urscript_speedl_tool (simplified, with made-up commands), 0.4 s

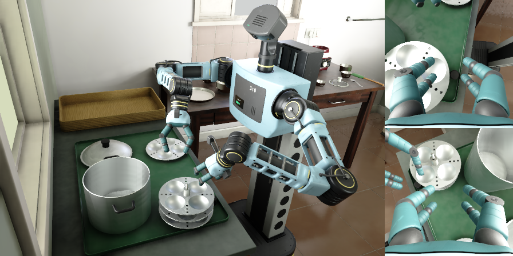R -32 589 904, -3 82 -57, -100 0 5, 50, tips 19 -33 131, 19 33 131, -19 33 131, -19 -33 131. L 78 639 829, -29 82 49, 86 0 52, 50, tips 19 33 131, 19 -33 131, -19 -33 132, -19 33 131. Base. Camera 767, 2 49 87, 100 -4 0

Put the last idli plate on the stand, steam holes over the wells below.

right: speedl(in_tool([-0.181, 0.061, -0.131, 0.33, 0.02, -0.45]), a=5)
right: rq_move(141)
right: set_thumb([0.000, 0.000, 0.000])
right: set_index([0.000, 0.000, 0.000])
right: set_middle([0.000, 0.000, 0.000])
right: set_ring([0.000, 0.000, 0.000])
left: speedl(in_tool([0.183, 0.060, 0.138, 0.02, -0.01, 0.00]), a=5)
left: rq_move(140)
left: set_thumb([0.000, 0.000, 0.000])
left: set_index([0.000, 0.000, 0.000])
left: set_middle([0.000, 0.000, 0.000])
left: set_ring([0.000, 0.000, 0.000])
set_base([0.000, 0.000, 0.000])
